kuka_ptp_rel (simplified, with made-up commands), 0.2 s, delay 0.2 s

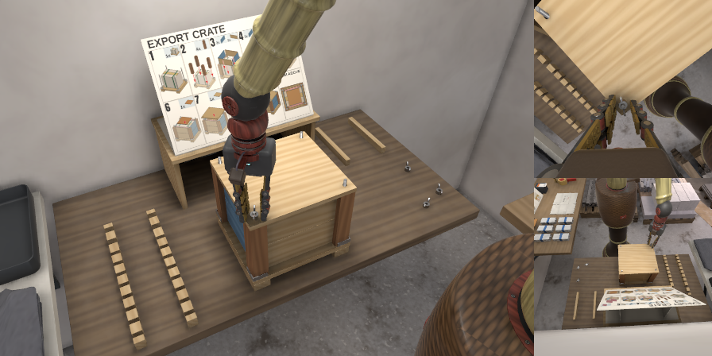R joints -9 26 35 89 0 30 62, 588 90 257, 0 0 -100, -80 -60 0, 28. Torso joints 406. Base. Camera 86 478 917, 57 -48 -67, -67 -75 -3

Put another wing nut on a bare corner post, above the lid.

PTP_REL {A1 0.05, A2 -0.76, A3 -0.23, A4 0.43, A5 0.00, A6 0.54, A7 -0.05}
